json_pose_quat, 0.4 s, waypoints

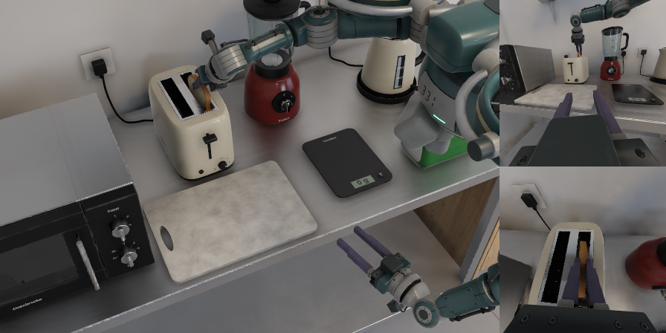R 485 -466 219, 15 -66 -73, -99 -5 -16, 9. L 337 59 118, 24 -97 0, -97 -24 4, 40. Camera 828 695 1185, -26 -63 -73, -91 40 -3
{"right": {"position": [0.485, -0.466, 0.219], "rotation": [0.195, 0.655, -0.661, 0.310], "gripper": 0.009}, "left": {"position": [0.337, 0.059, 0.118], "rotation": [0.446, 0.565, -0.426, 0.549], "gripper": 0.040}}

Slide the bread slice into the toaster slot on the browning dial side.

{"right": {"position": [0.486, -0.466, 0.219], "rotation": [0.194, 0.656, -0.662, 0.307], "gripper": 0.049}}
